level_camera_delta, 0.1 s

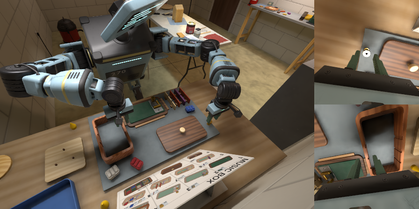R -144 561 368, -1 100 2, -88 0 -47, 36. L 314 609 431, 1 100 1, -90 1 -43, 40. Base. Camera 681, 3 76 65, 100 -3 0

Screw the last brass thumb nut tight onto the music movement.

R500500499500500500500 L499505501500500500500 B500500500
